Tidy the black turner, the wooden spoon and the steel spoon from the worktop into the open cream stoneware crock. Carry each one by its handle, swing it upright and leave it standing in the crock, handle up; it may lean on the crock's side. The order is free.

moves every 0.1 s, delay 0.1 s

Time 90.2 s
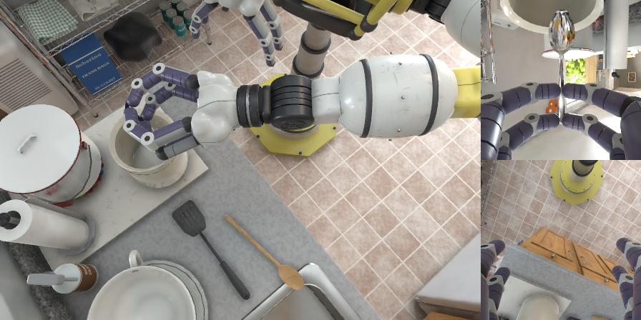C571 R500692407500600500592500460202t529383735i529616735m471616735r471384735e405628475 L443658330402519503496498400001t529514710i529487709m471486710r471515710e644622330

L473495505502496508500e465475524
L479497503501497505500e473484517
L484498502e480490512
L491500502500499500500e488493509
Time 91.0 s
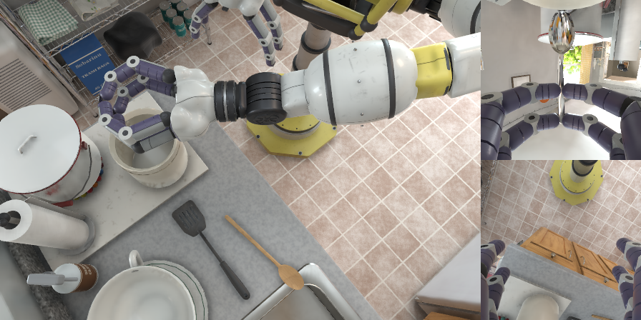C571 R500692407500600500592500460202t529383735i529616735m471616735r471384735e405627475 L432655332400508499501501400001t529514710i529487709m471486710r471515710e628613339

L499506500
L500514500
L499523500i500501499
L499529500
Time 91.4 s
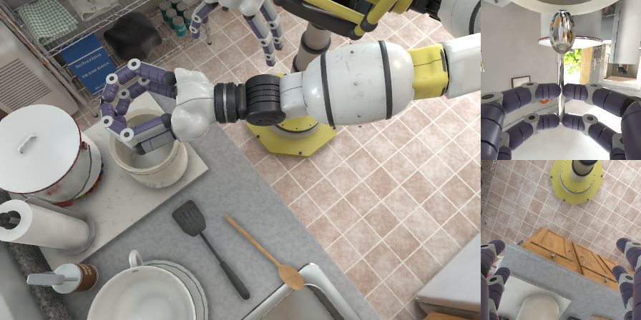C571 R500692407500600500592500460202t529383735i529616735m471616735r471384735e405627475 L431658332400508499501501400001t529514709i529488709m471486710r471515710e627614339

L498535501e489510497
L498538501499500500500
L498535501
L498532501500499499500
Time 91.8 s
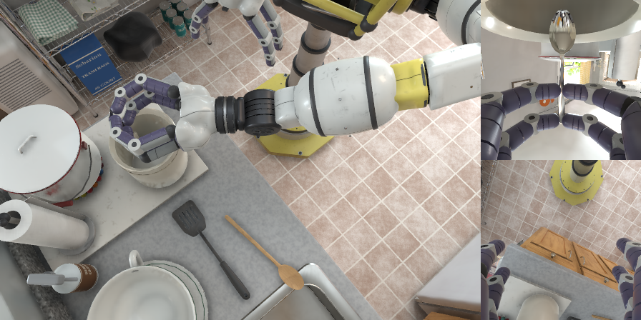C571 R500692407500600500592500460202t529383735i529616735m471616735r471384735e405628475 L431673332400508499501500400001t529514709i529488709m471486710r471515710e623618337

L499526501e491507499
L499521501e493506498
L500517500500500499500e495505498
L500512500e496504499
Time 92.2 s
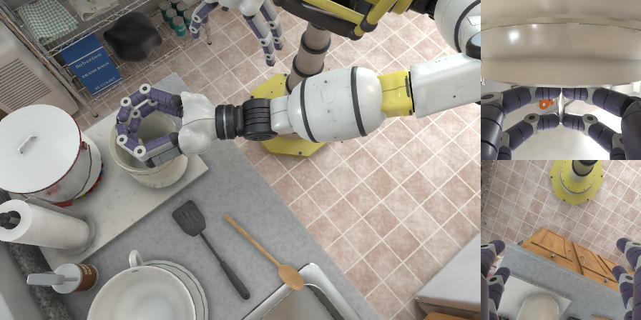C571 R500692407500600500592500460202t529383735i529616735m471616735r471384735e405628475 L430684333400509498502500400001t529514709i529488709m471486710r471515710e620623336

L500507501e498502500
Le499500501
hold
hold
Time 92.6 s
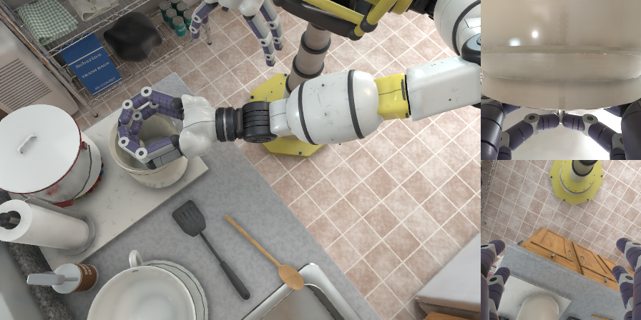C571 R500692407500600500592500460202t529383735i529616735m471616735r471384735e405628475 L430686333400509498502500400001t529514709i529488709m471486710r471515710e619624335

Lt500509502i500494504
Lt500515506i500493503
Lt500515505i500491505
Lt500515504i500491504
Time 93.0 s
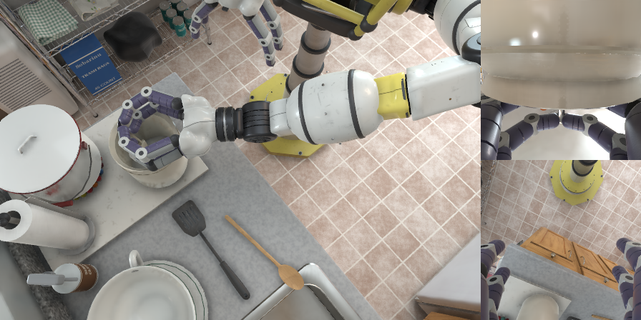C571 R500692407500600500592500460202t529383735i529616735m471616735r471384735e405628475 L430686333400509498502500400018t529526713i529482712m471486710r471515710e619624335

Lt500515503i500491504
Lt500515502i500491504
Lt500515502i500490503
Lt500515506i500490503
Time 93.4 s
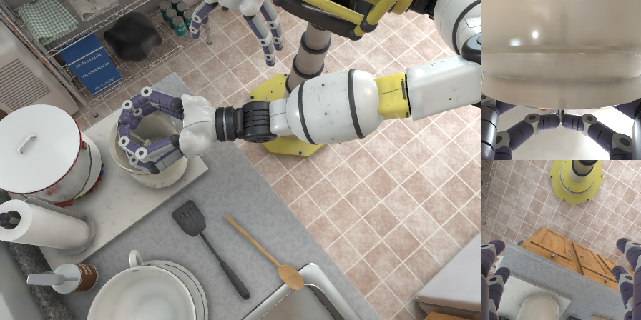C571 R500692407500600500592500460202t529383735i529616735m471616735r471384735e405628475 L430686333400509498502500400048t529545717i529471717m471487710r471514710e619624335

Li500490503
Lt500509505i500490503
Lt500509505i500490503
Lt500510504i500490502
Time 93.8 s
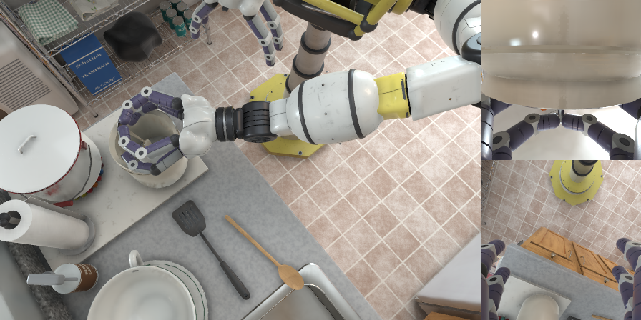C571 R500692407500600500592500460202t529383735i529616735m471616735r471384735e405628475 L430686333400509498502500400076t529560724i529459721m471487710r471514710e619624335

Lt500513504i500504502
Lt500512503i500490502
Lt500512503i500490502
Lt500511503i500489502
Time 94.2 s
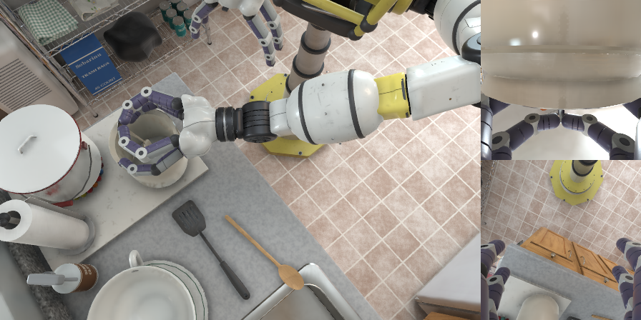C571 R500692407500600500592500460202t529383735i529616735m471616735r471384735e405628475 L430686333400509498502500400099t529576729i529451724m471487710r471514710e619624335

Lt500507503i500489501
Lt500505503i500489501
Lt500501502i500489501
Lt500502502i500489501
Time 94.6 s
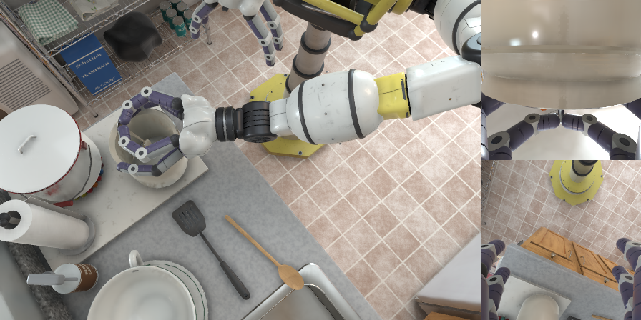C571 R500692407500600500592500460202t529383735i529616735m471616735r471384735e405628475 L430686333400509498502500400123t529586733i529437726m471487710r471514710e619624335

Lt500503501i500489500
Lt500504501i500489500
Lt500505501i500489500
hold
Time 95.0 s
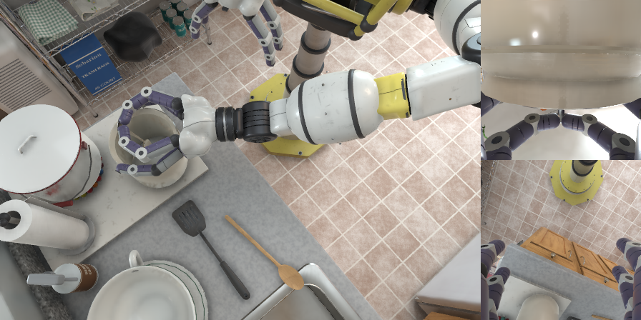C571 R500692407500600500592500460202t529383735i529616735m471616735r471384735e405628475 L430686333400509498502500400141t529590735i529424726m471487710r471514710e619624335

hold
Lt500497502i500504502
Lt500506500i500504503
Lt500507499i500495500
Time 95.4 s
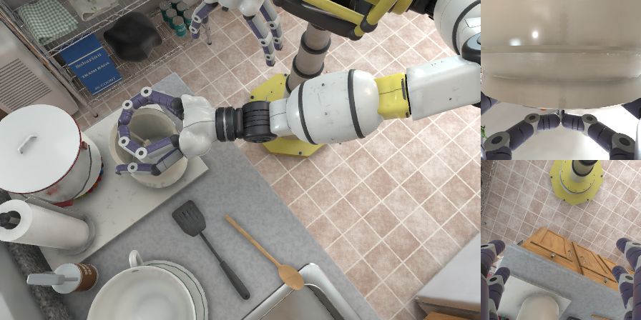C571 R500692407500600500592500460202t529383735i529616735m471616735r471384735e405628475 L430686333400509498502500400146t529591736i529420728m471487710r471514710e619624335

Lt500509498i500489499
Lt500507499i500489499
Li500489498
Lt500504500i500489498
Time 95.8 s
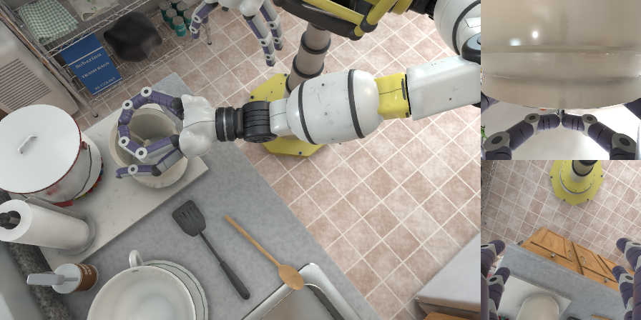C571 R500692407500600500592500460202t529383735i529616735m471616735r471384735e405628475 L430686333400509498502500400166t529602735i529411727m471487710r471514710e619624335

Lt500504500i500489498
Lt500504500i500491498
Lt500504500i500493499
hold
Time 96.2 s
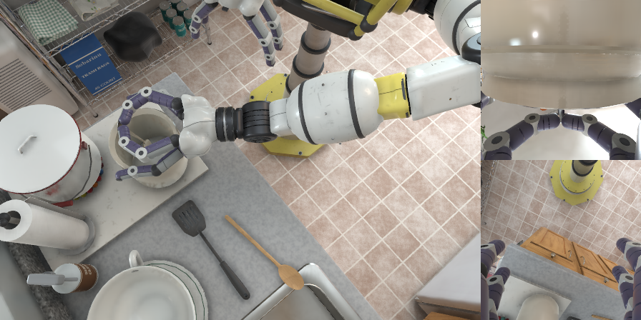C571 R500692407500600500592500460202t529383735i529616735m471616735r471384735e405628475 L430686333400509498502500400184t529608735i529398725m471487710r471514710e619624335

hold
L501506501e502509493
L501513502e503518488
L501521501500501501500e500521488
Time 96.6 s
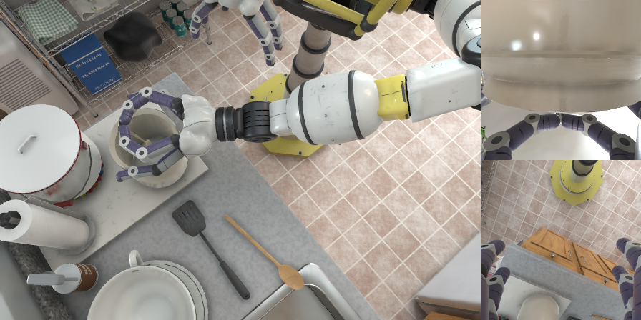C571 R500692407500600500592500460202t529383735i529616735m471616735r471384735e405628475 L430687333400510498502500400189t529609735i529395725m471487710r471514710e619625334

L500525500
L500526500t500506499i500496500
L500528501t501504499
L499519500i500496500
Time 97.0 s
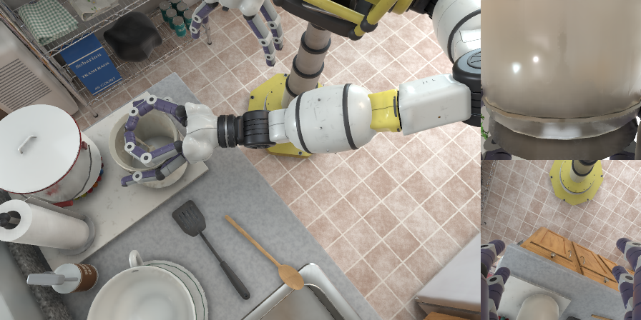C571 R500692407500600500592500460202t529383735i529616735m471616735r471384735e405628475 L430697333400509499501498400196t529615733i529393725m471487710r471514710e618632331

L500513501t502503500i500496500e497508497
Lt501501501e498503499
L500502501i500496500
Lt499502500i500496500
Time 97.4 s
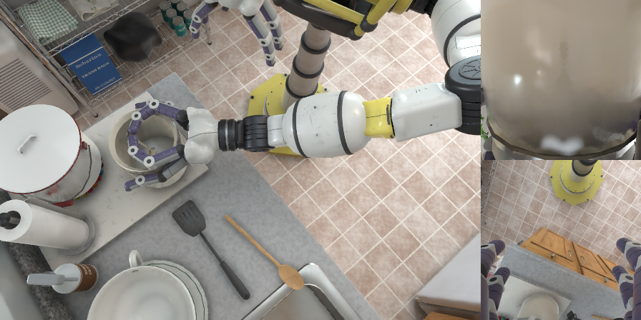C571 R500692407500600500592500460202t529383735i529616735m471616735r471384735e405628475 L430701333400508499501499400202t531619733i529389725m471487710r471514710e617637329

hold
Lt499508497i500496500m500491505r500509505
Lt499510496i500496500m500493503r500506501
Lt499511495i500496500m500491505r500509505
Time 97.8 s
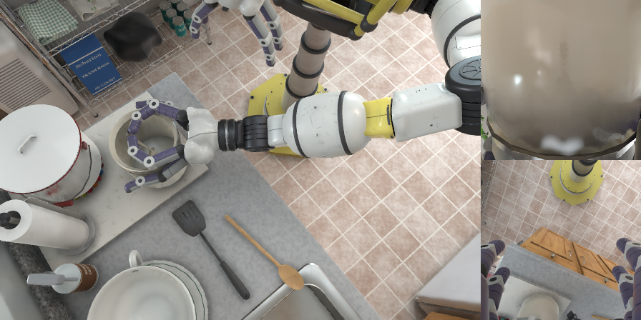C571 R500692407500600500592500460202t529383735i529616735m471616735r471384735e405628475 L430702333400509499501499400202t530625731i529384725m471483712r471517712e617637329

Lt499510495i500496500m500491504r500509504
Lt500508496i500496499m500491504r500509504
Lt501503499i500496500m500490504r500509504
Li500496499m500490503r500510503
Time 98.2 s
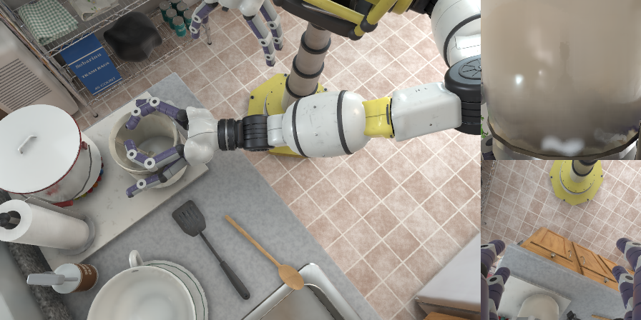C571 R500692407500600500592500460202t529383735i529616735m471616735r471384735e405628475 L430702333400509499501500400202t529638725i529378724m471472717r471528716e617637329

Lt500501500i500496499m500490503r500510503
Lt500500501i500496499m500490503r500510503
Lt500499502m500490503r500510503
L500500500t500499501i500497500m500490503r500510503
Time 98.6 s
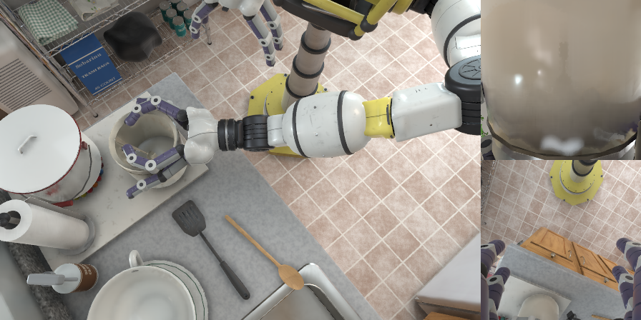C571 R500692407500600500592500460202t529383735i529616735m471616735r471384735e405628475 L430702333400509499501500400202t529639725i529373724m471460721r471540721e617637329

Lt501506496i500497499m500490502r500510502
Lt501510493i500497499m500490502r500510502
L500498501t501512492i500496499m500489502r500510502
L503490500t500508494m500489501r500511501e504492502
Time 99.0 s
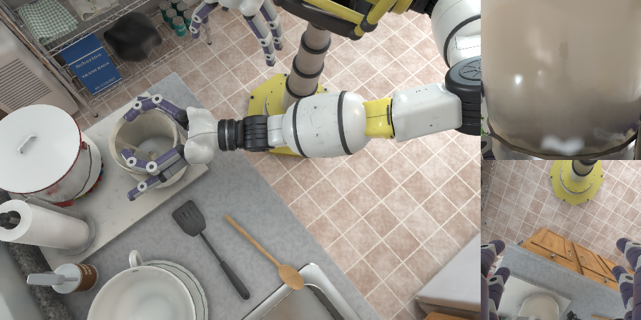C571 R500692407500600500592500460202t529383735i529616735m471616735r471384735e405628475 L430702333400509499501500400202t530647720i529370723m471448724r471552724e617637329

L507479500t499500499i500497499m500489501r500511501e510486503
L513469500t499491506i500497499m500489501r500511501e518479505
L519465500t499488507i500497499m500493501r500506501e524476505
L523469500t500490506i500497499m500499502r500500502e528479503
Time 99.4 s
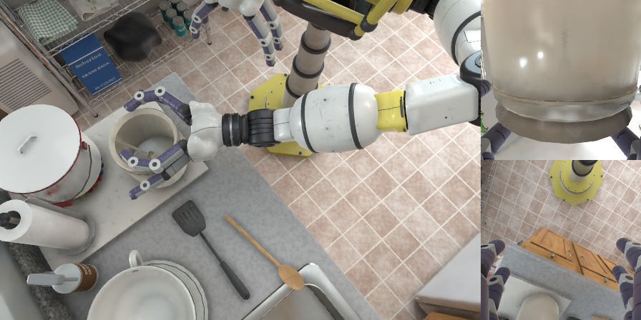C571 R500692407500600500592500460202t529383735i529616735m471616735r471384735e405628475 L434692333400508498502500400202t529645721i529365722m471434726r471566725e621631330

L525475500i500497499m500502502r500497502e529484501
L523485501t500497502i500497499m500502502r500497502e526490500
L518490500i500497499m500501502r500499502e520495499
L510495500i500497499m500499502e512501497
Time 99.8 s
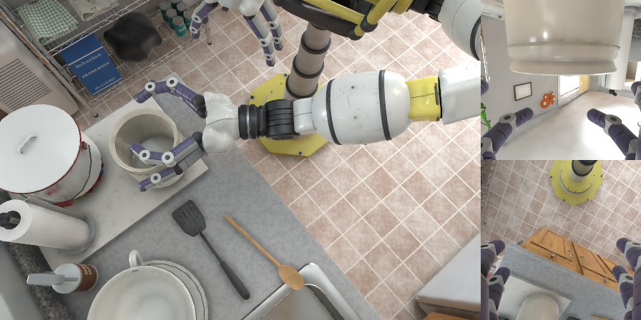C571 R500692407500600500592500460202t529383735i529616735m471616735r471384735e405628475 L444683333400509498502500400202t529637726i529362720m471434728r471564727e632623332

Li500497499r500501502e505503497
Li500497499m500498502r500502502
Li500497499m500497502r500503502
L501500499t500476508i500536515m500513504r500475487
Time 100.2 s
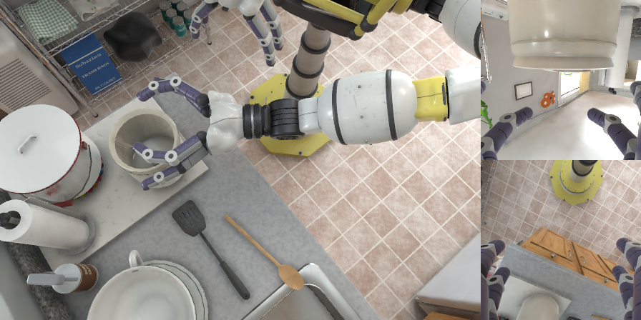C571 R500692407500600500592500460202t529383735i529616735m471616735r471384735e405628475 L446682333400509499501500400202t529637726i529358719m471432731r471566730e635622331

L507497499498501500500t500468509i500542516r500472488
L513493500494501498500t500473506i500536512m500513502r500486501
L519490499488502496500t500482501i500520503m500511498r500489490e516476513
L521490500483503493500t500486500i500514501m500511491r500488489e517469518
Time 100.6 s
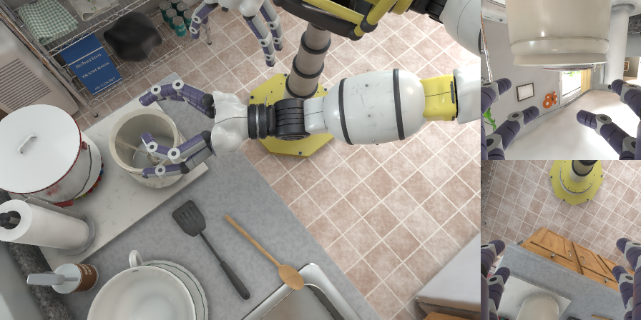C571 R500692407500600500592500460202t529383735i529616735m471616735r471384735e405628475 L450680333400510499500494400181t529604735i529398734m471446734r471544724e638621332

L524493497478504490500t500484500i500512500m500511488e520469519
L525495493475504489500t500480500i500512500m500513480r500492497e522473518
L525501489473506488500t500479500i500512500m500511485e523484511
L522506487472508486500t500482500i500512500m500510491r500495500e524499500
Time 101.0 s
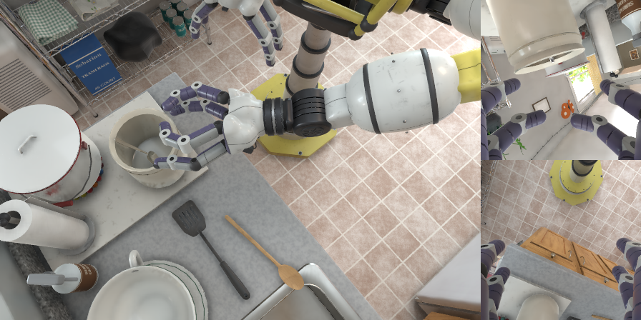C571 R500692407500600500592500460202t529383735i529616735m471616735r471384735e405628475 L460678331402522499492462408141t529581735i529414734m471463716r471529711e646609339

L517511484470510486500t500488500i500512500m500509498r500496500e527523481
L514514483471510486500t500489500i500512500m500506499e529549464
L512513483475510488500t500488500i500512500m500505500e526562458
L511511486478511490500t500488500i500512500m500504500e518557465
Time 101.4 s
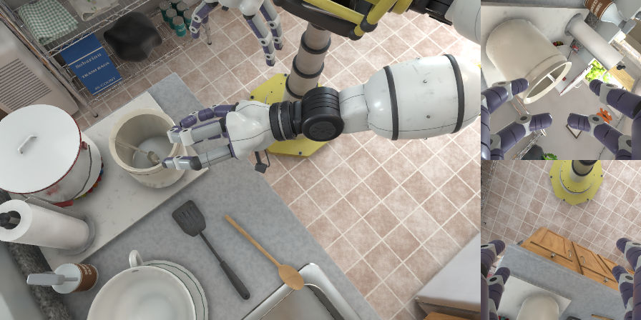C571 R500692407500600500592500460202t529383735i529616735m471616735r471384735e405628475 L467683325408540499471430435108t529563735i529429734m471473711r471524711e656615334

L510511486478512490500t500488498i500512500
L509513487476514489500t500487489i500512500
L508513486476516489500t500488484i500512500
L509513486476518488500t500489482i500512494
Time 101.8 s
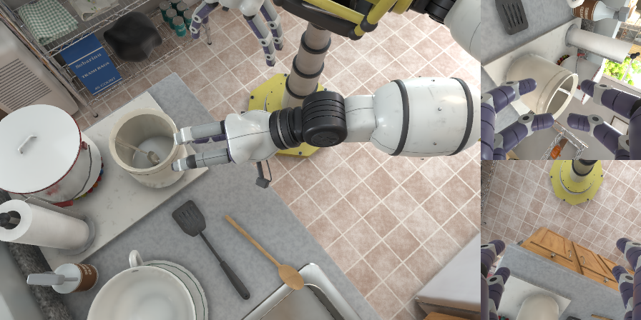C571 R500692407500600500592500460202t529383735i529616735m471616735r471384735e405627475 L472689319416553499449419470075t529545728i529444734m471476711r471524711e660633323

L509513486476518488500t500488486i500512487
L508513487477519488500t500490492i500514478
L507513487478520488500t500493497i500511483
L508513486478521488500i500510490
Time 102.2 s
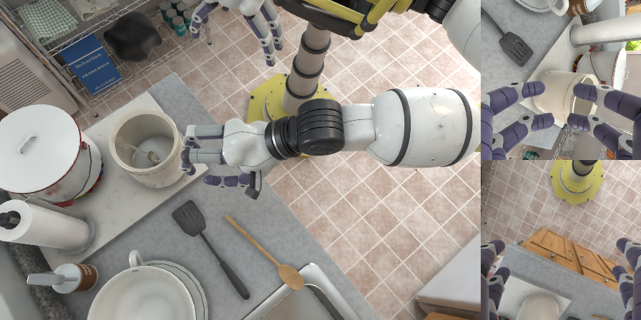C571 R500692407500600500592500460202t529383735i529616735m471616735r471384735e405627475 L476695312426567500434427515042t529531711i529463716m471476711r471524711e657640320

L507513487479521488500t500498500i500509497e482499501
L507513488480522488500t500498500i500506499e480497502
L507512487481523487500t500495500i500505500
L508513486482524487500t500498499i500501499m500501499r500498499
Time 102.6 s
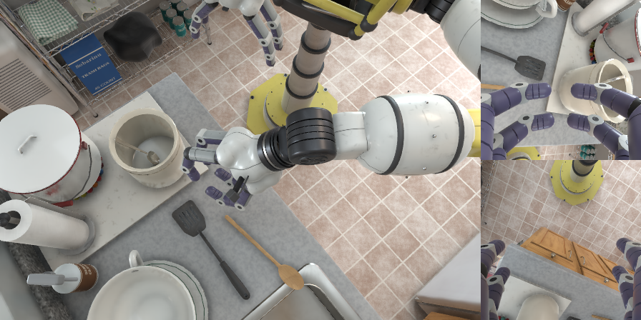C571 R500692407500600500592500460202t529383735i529616735m471616735r471384735e405628475 L481701307438578501436449557030t529527711i529472710m471476711r471524711e651642319

L507514486483524487500t500496498i500506497m500507497r500493497
L507515487484525487500t500499499i500503499m500503499r500497499
L506515487485526487500t500496498i500508497m500506497r500494497
L507515487486526488500t500500502i500500502m500496502r500504502
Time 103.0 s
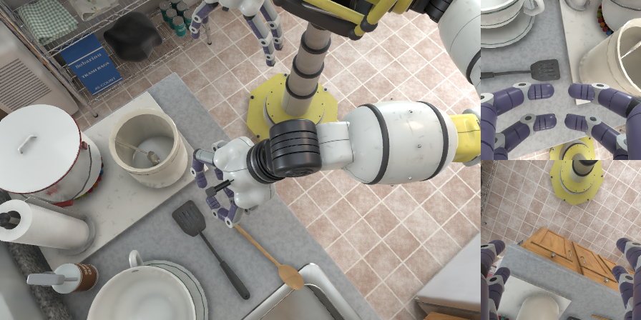C571 R500692407500600500592500460202t529383735i529616735m471616735r471384735e405627475 L485707300453588501458476588022t529524709i529477709m471481709r471520709e642644320

L507517487487527487500t500501502m500495502e472500505
L507517487488527487500e470500506
L507517486489528487500e469502506
L507519486491529487500r500501500e468506506
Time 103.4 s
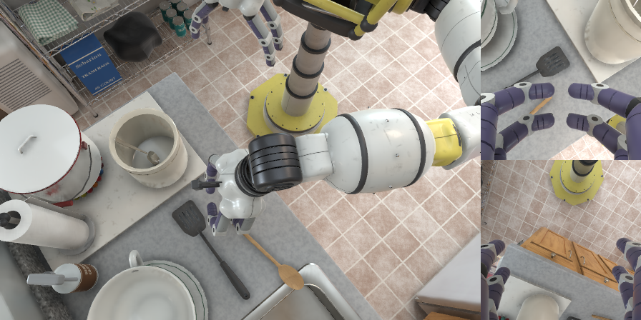C571 R500692407500600500592500460202t529383735i529616735m471616735r471384735e405627475 L490714295468595501496497600022t529524711i529477710m471477710r471523711e632646321

L507521486492529488500e468505506
L506523486493529488500
L506523487494527488500
L505524488495525489500
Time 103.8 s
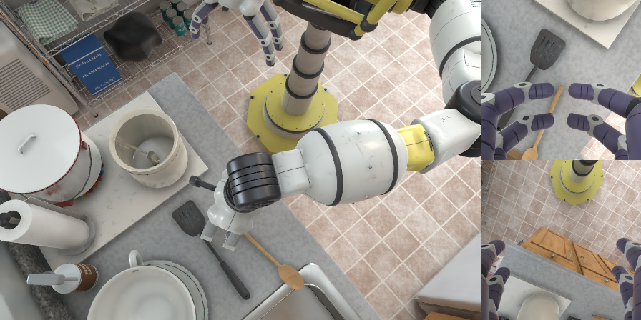C571 R500692407500600500592500460202t529383735i529616735m471616735r471384735e405627475 L494723288485599502540504592022t529524711i529477710m471476711r471524711e621650322

L504524490496521490500
L504524491497519491500
L502524494498513494500
L502526495498506497500
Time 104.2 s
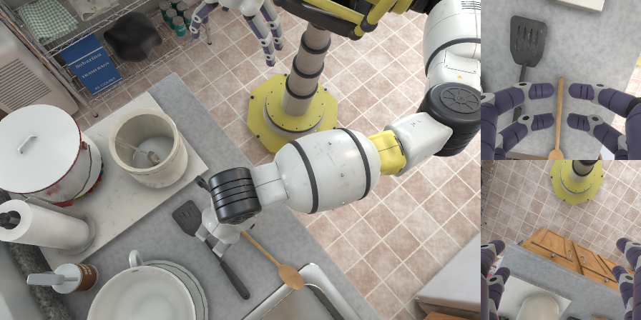C571 R500692407500600500592500460202t529383735i529616735m471616735r471384735e405628475 L497733284498600502567500574022t529524711i529477710m471476711r471524711e610655325

L501522496
L500518499
L499510500
hold
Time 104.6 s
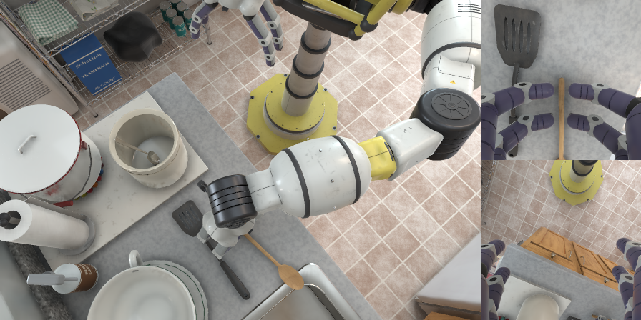C571 R500692407500600500592500460202t529383735i529616735m471616735r471384735e405628475 L498742283499600501569500573022t529524711i529477710m471476711r471524711e609660324

hold
hold
hold
L502506498
L504512496
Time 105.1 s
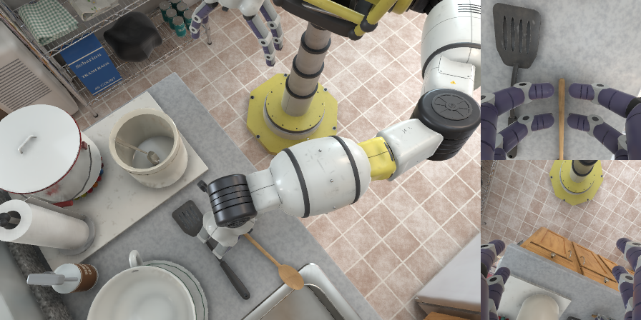C571 R500692407500600500592500460202t529383735i529616735m471616735r471384735e405628475 L498742283499600500568500573022t529524711i529477710m471476711r471524711e609660324

L505516496500499499500
L504515497
L502512499499500500500
L501508500
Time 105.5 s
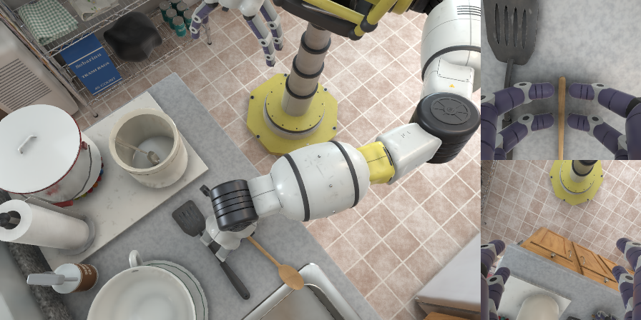C571 R500692407500600500592500460202t529383735i529616735m471616735r471384735e405628475 L499748282500600500568499574022t529524711i529477710m471476711r471524711e610663323

L500504500
hold
hold
hold
Lt500495500i500505500m500505500r500495500
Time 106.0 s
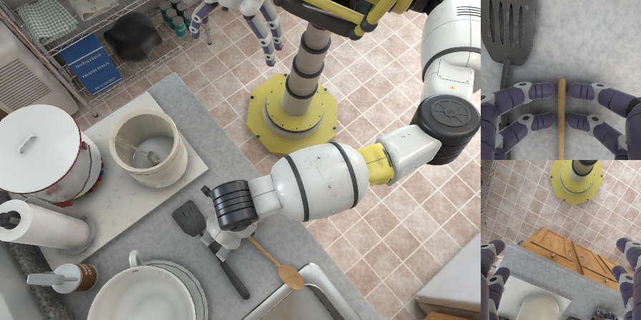C571 R500692407500600500592500460202t529383735i529616735m471616735r471384735e405628475 L500750282500600500568500573022t529524711i529477710m471476711r471524711e610663322

L500501500
Lt500495500i500505500m500505500r500495500
Lt500497500i500505500m500505500r500495500
Lt500497500i500505500m500505500r500495500
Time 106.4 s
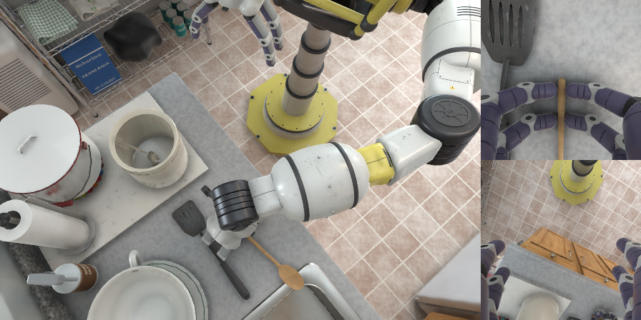C571 R500692407500600500592500460202t529383735i529616735m471616735r471384735e405628475 L500750282500600500568500573011t529519710i529482710m471481711r471519710e610663322

Lt500497500i500505500m500505500r500499500
L500502500t500501500i500501500m500501500r500499500
L500502500t500499498i500504497m500504497r500495497
hold
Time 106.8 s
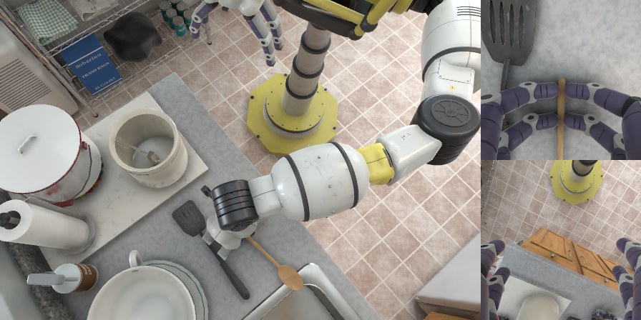C571 R500692407500600500592500460202t529383735i529616735m471616735r471384735e405628475 L499750281500600499568501573008t529518711i529484711m471484711r471517711e610663322

hold
Li500503499
hold
hold
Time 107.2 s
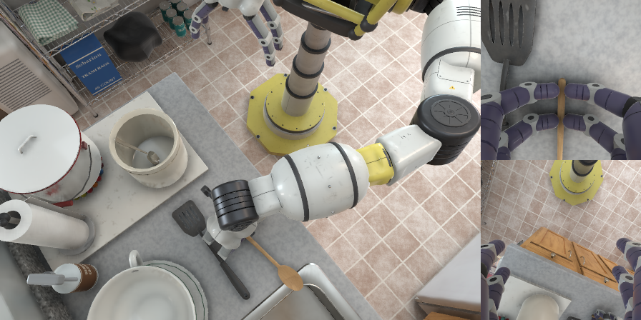C571 R500692407500600500592500460202t529383735i529616735m471616735r471384735e405628475 L500750281500600499568501573007t529517709i529485710m471485710r471516710e610663322

L501493501
L501484503
L499472507m500503499r500497499
L496465513i500503498m500504498r500496498
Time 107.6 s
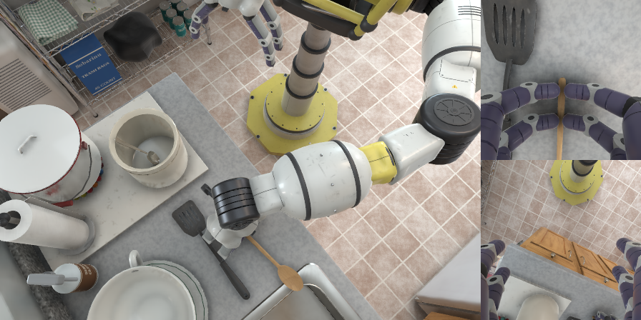C571 R500692407500600500592500460202t529383735i529616735m471616735r471384735e405628475 L500746282500600499568501573005t529517709i529486710m471485710r471515710e611662322

L491459520t500498500i500504498r500495498
L487454525t500498499m500505497r500494497
L483449529501499500500t500497499i500505497m500506497
L482446529502499502500i500506497r500493497e489474514
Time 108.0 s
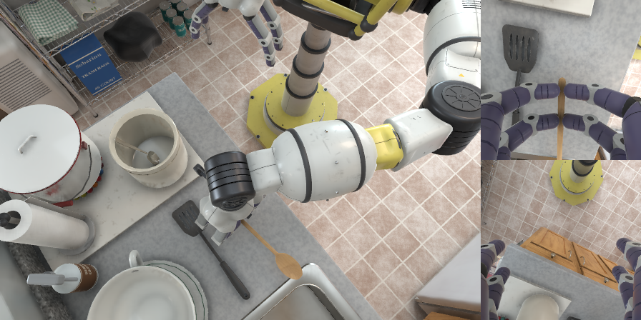C571 R500692407500600500592500460202t529383735i529616735m471616735r471384735e405628475 L496728291499600499568501573005t529516709i529486710m471485710r471515710e610654325

L482443526504498506500m500507496r500492496e497475511
L484441521506497510500t500496498i500507496m500508496r500491495e505478506
L483439520507496512500i500508496
L481441519508495514500i500509495m500509495r500490495
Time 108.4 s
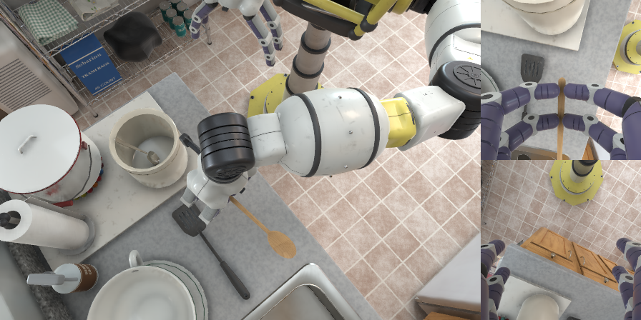C571 R500692407500600500592500460202t529383735i529616735m471616735r471384735e405628475 L488704302489599504565504576005t529516709i529486710m471485710r471515710e609643329

L479442519508495515500t500495497m500510494r500489494
L478443518508495516500i500510494
L476444518509494518500t500494497i500511494m500511494r500488493
L473445519510494520500m500512493r500487493e518496495
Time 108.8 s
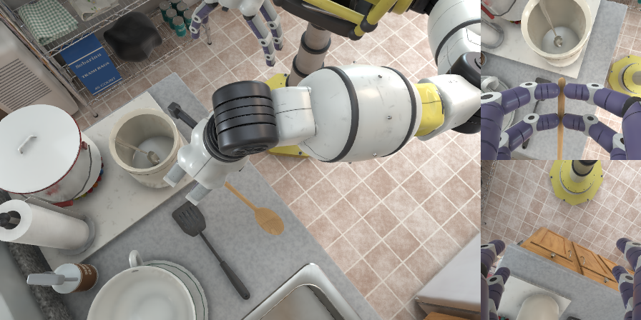C571 R500692407500600500592500460202t529383735i529616735m471616735r471384735e405628475 L479679310468594513557508581005t529516709i529486710m471485710r471515710e612638330

L473447518510493521500i500512493
L472447519511492523500t500493496i500513493m500513492r500486492
L470449520512492526500
L468453519513491529500t500492496i500514492m500515492r500484491
